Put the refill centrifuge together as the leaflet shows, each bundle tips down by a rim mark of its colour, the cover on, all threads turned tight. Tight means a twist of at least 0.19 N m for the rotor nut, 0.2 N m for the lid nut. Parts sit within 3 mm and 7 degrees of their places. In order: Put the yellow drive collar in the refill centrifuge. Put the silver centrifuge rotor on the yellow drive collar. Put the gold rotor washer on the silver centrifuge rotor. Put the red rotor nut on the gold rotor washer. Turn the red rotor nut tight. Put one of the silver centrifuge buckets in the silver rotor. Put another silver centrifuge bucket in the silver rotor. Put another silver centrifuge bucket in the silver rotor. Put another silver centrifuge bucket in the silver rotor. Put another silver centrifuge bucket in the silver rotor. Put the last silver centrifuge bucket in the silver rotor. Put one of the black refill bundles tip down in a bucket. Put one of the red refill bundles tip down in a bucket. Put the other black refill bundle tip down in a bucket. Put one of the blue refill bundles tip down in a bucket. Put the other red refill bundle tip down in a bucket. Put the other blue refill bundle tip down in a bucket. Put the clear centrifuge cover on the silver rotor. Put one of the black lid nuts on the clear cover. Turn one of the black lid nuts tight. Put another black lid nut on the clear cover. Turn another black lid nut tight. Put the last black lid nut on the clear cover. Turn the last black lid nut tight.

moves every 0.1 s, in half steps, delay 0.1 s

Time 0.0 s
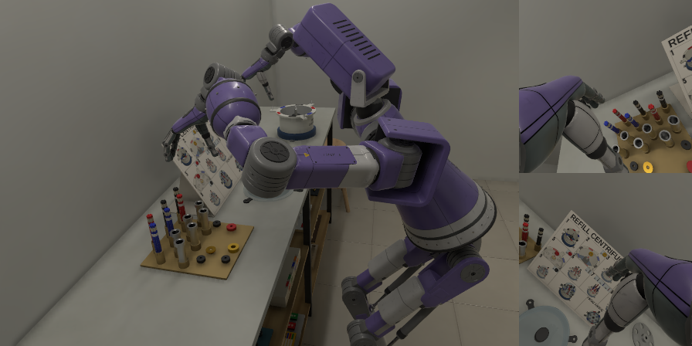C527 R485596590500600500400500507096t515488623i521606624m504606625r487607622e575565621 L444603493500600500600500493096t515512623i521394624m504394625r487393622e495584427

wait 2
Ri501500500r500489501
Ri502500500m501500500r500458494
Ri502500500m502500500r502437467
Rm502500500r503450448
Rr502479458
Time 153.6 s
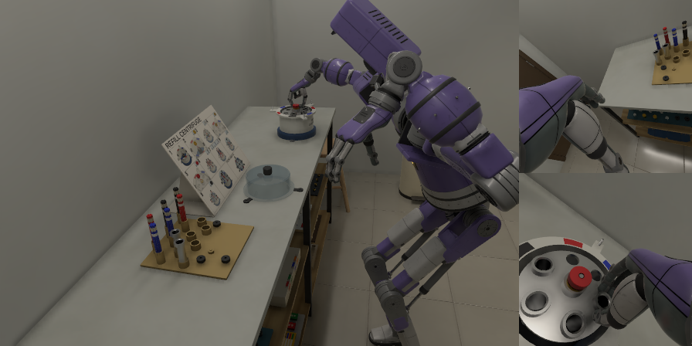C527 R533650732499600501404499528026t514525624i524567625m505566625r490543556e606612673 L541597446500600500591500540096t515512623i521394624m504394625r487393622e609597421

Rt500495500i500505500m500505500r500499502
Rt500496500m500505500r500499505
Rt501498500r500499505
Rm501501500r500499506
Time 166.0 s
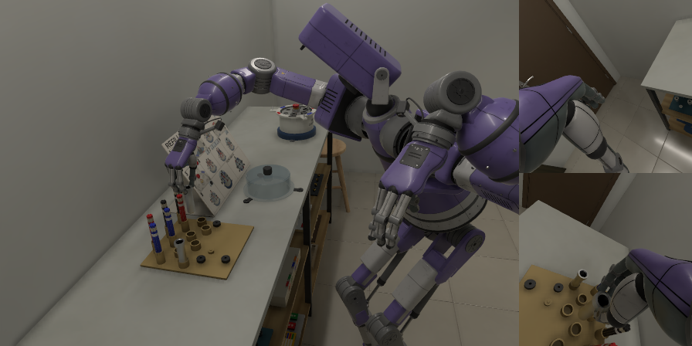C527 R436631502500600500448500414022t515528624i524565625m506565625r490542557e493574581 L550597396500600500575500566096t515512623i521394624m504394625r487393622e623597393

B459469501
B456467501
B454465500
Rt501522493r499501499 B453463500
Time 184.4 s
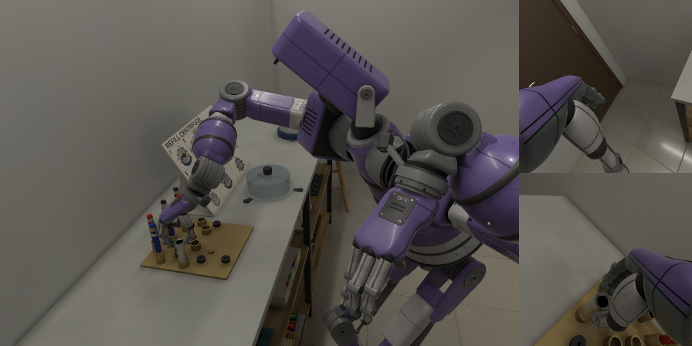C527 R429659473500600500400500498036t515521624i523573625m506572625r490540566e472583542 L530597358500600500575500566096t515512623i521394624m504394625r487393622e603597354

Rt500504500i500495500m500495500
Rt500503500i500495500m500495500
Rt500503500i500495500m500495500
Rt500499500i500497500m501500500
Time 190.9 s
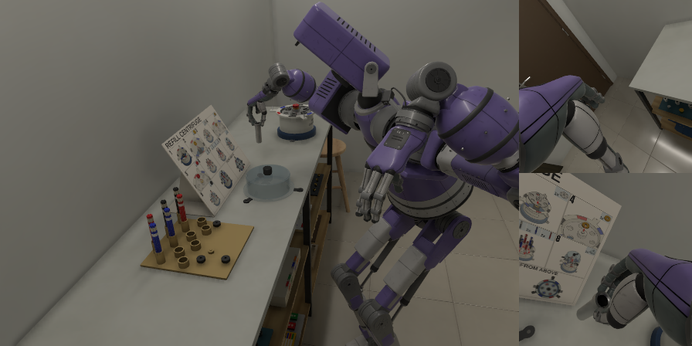C527 R486632633500600499421500561022t515527624i524565625m506564625r490543556e564623647 L547597412500600500575500566096t515512623i521394624m504394625r487393622e620597408

R538490603502520499500e541510493
R537490602502520499500e533510493
R538490600501518502500e528506493
R538490600501518502500
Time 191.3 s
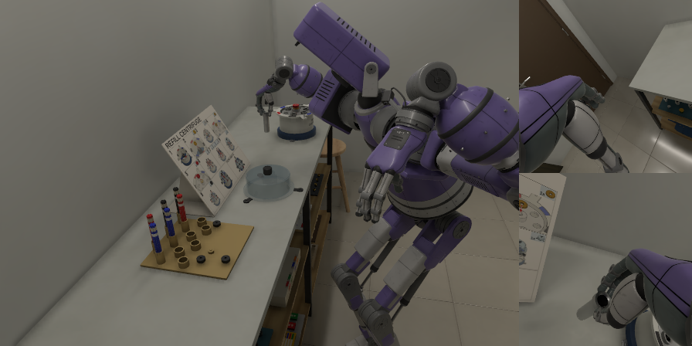C527 R494630656500600499430501572022t515527624i524565625m506564625r490543556e573624646 L547597412500600500575500566096t515512623i521394624m504394625r487393622e620597408

R538490600502520499500
R537490602502520499500
R535490600503518500500
R537490599503518500500
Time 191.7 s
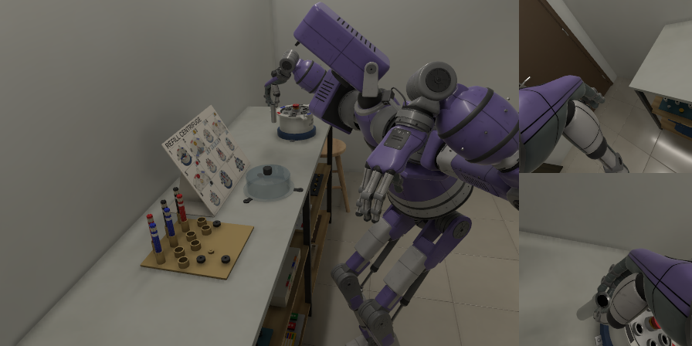C527 R503628678500600499441501581022t515527624i524565625m506564625r490543556e576624645 L547597412500600500575500566096t515512623i521394624m504394625r487393622e620597408

R537490602502518499500
R535490600502518499500
R537492599503520500500
R531498588503518500500e489472509
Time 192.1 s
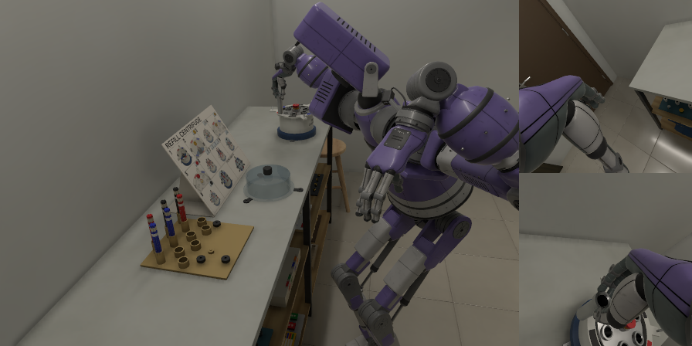C527 R511626701500600499453501588022t515527624i524565625m506564625r490543556e574620647 L547597412500600500575500566096t515512623i521394624m504394625r487393622e620597408

R522512565503512500500
R513522538503506500500
R505518516
hold
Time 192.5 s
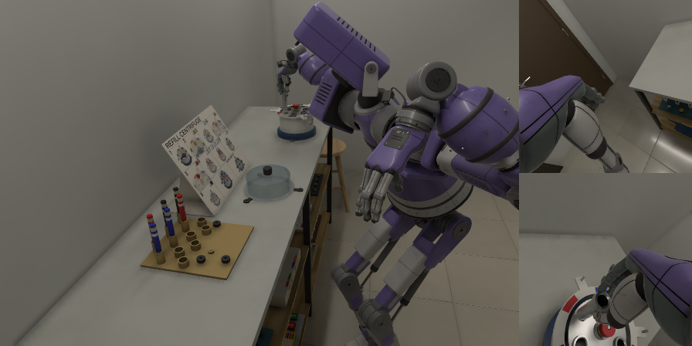C527 R517628715500600500461500592022t515527624i524565625m506564625r490543556e573617648 L547597412500600500575500566096t515512623i521394624m504394625r487393622e620597408

hold
hold
R498500501500502500500
R500504503
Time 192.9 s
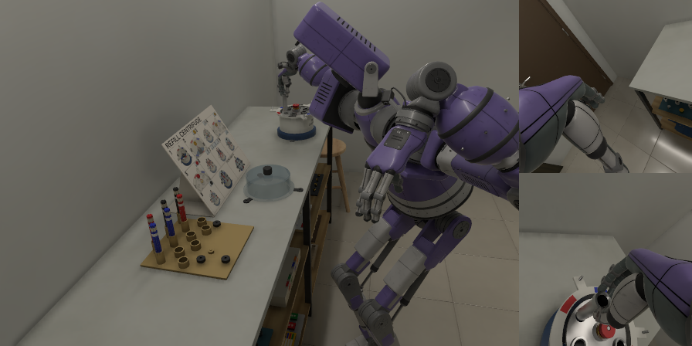C527 R517629716500600500461500592022t515527624i524565625m506564625r490543556e573617648 L547597412500600500575500566096t515512623i521394624m504394625r487393622e620597408

R503508503
R503510503
R501510502
R500510500
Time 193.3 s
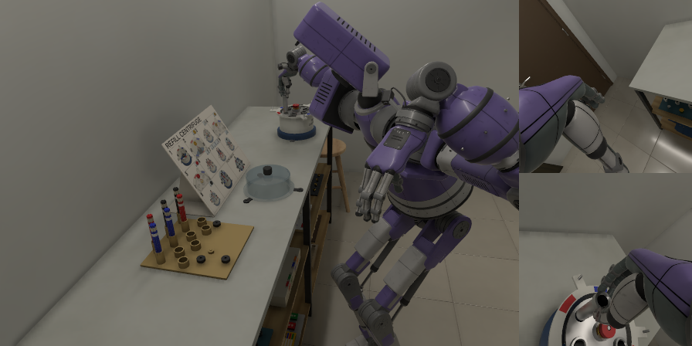C527 R517630716500600500462500593022t515527624i524565625m506564625r490543556e573617647 L547597412500600500575500566096t515512623i521394624m504394625r487393622e620597408

R500510500
R500510500
R499510498
hold
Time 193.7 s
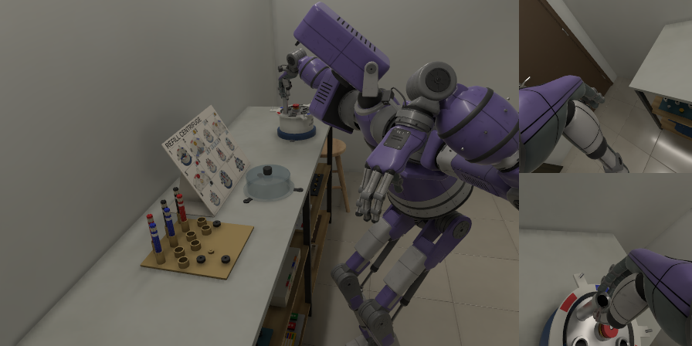C527 R517633717500600500462500593022t515527624i524565625m506564625r490543556e574619647 L547597412500600500575500566096t515512623i521394624m504394625r487393622e620597408

R500502500
hold
hold
hold
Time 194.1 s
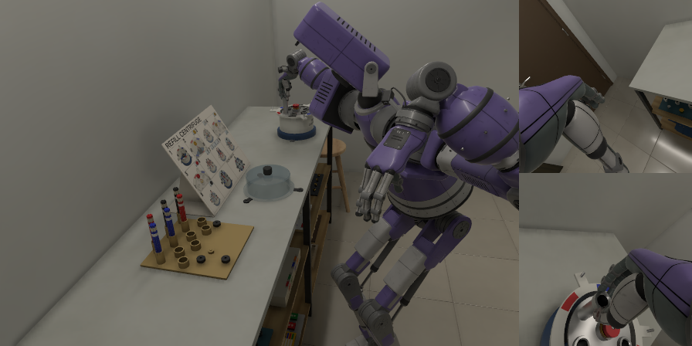C527 R517634716500600500462500593022t515527624i524565625m506564625r490543556e574619647 L547597412500600500575500566096t515512623i521394624m504394625r487393622e620597408

hold
R501500502
hold
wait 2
R499520498502500499500
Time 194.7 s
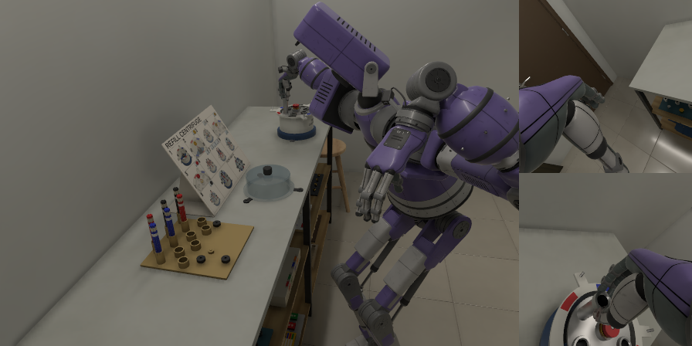C527 R517634717500600500462500593022t515527624i524565625m506564625r490543556e574619647 L547597412500600500575500566096t515512623i521394624m504394625r487393622e620597408

R497542497503500497500
R497554497
R499554498
R500548500
